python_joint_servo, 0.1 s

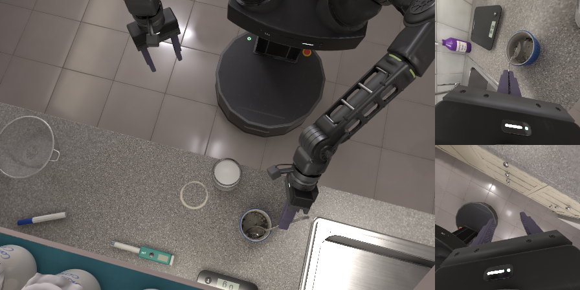R joints 111 19 112 109 -33 73 -32, 432 -330 159, 14 11 -98, 65 -76 0, 66. L joints -3 46 16 80 -76 34 -23, 765 86 79, 69 0 -72, -72 -10 -69, 2. Torso joints 557. Camera 799 -90 968, -21 -5 -98, -25 97 0
right.servo_j([1.929, 0.340, 1.948, 1.904, -0.582, 1.271, -0.560])
right.gripper.move(0.066)
left.servo_j([-0.058, 0.804, 0.282, 1.390, -1.328, 0.594, -0.395])
left.gripper.move(0.002)
torso.move(0.557)

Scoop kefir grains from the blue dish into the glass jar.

right.servo_j([1.928, 0.340, 1.946, 1.904, -0.582, 1.270, -0.561])
left.servo_j([-0.005, 0.808, 0.318, 1.387, -1.314, 0.528, -0.544])
left.gripper.move(0.000)
